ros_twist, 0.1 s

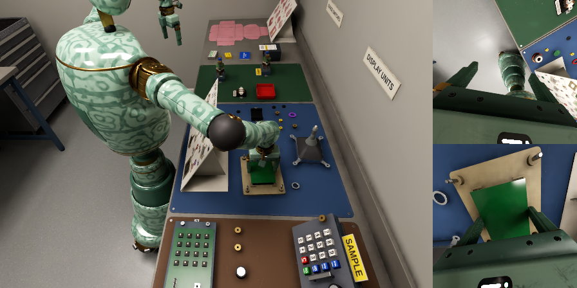R 280 -510 40, 0 0 -100, -75 66 0, 95. L 391 205 337, 0 0 -100, 0 -100 0, 110. Base. Camera -249 -892 848, 43 55 -71, 75 -66 -5

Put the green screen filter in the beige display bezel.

right_twist: {linear: {x: 0.005, y: -0.001, z: -0.025}, angular: {x: 0.00, y: 0.00, z: 0.00}}
right_gripper: {position: 0.089}
left_twist: {linear: {x: 0.000, y: 0.000, z: 0.000}, angular: {x: 0.00, y: 0.00, z: 0.00}}
left_gripper: {position: 0.110}
cmd_vel: {linear: {x: 0.000, y: 0.000}, angular: {z: 0.00}}
